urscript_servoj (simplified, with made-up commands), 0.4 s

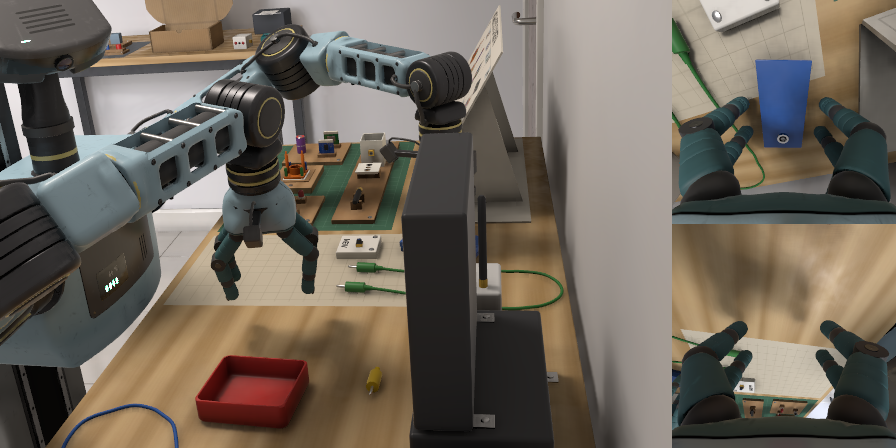R joints 129 41 -99 113 -51 86 58, 361 -80 72, -4 17 -98, -97 -23 0, 75, tips 19 -46 131, 19 46 131, -19 46 131, -19 -46 131. L joints 124 26 -119 73 -57 88 113, 547 162 31, 0 0 -100, 26 97 0, 72, tips 19 44 131, 19 -44 131, -19 -45 131, -19 44 131. Torso joints 476. Base. Camera 679 -940 517, -24 89 -39, 97 22 -9
right: servoj([2.2538, 0.7168, -1.7313, 1.9803, -0.8968, 1.4949, 1.0098])
right: rq_move(83)
right: set_thumb([0.019, -0.046, 0.131])
right: set_index([0.019, 0.046, 0.131])
right: set_middle([-0.019, 0.046, 0.131])
right: set_ring([-0.019, -0.046, 0.131])
left: servoj([2.1681, 0.4453, -2.0838, 1.2654, -0.9993, 1.5393, 1.9767])
left: rq_move(90)
left: set_thumb([0.019, 0.044, 0.131])
left: set_index([0.019, -0.044, 0.131])
left: set_middle([-0.019, -0.045, 0.131])
left: set_ring([-0.019, 0.044, 0.131])
set_torso([0.476])
set_base([0.000, 0.000, 0.0000])

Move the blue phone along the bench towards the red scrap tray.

right: rq_move(82)
right: set_index([0.019, 0.047, 0.131])
right: set_middle([-0.019, 0.047, 0.131])
right: set_ring([-0.019, -0.047, 0.131])
left: servoj([2.1523, 0.4519, -2.0901, 1.2880, -1.0106, 1.5108, 1.9872])
left: rq_move(91)
left: set_middle([-0.019, -0.044, 0.131])
left: set_ring([-0.019, 0.045, 0.131])
set_base([0.000, 0.000, -0.0003])
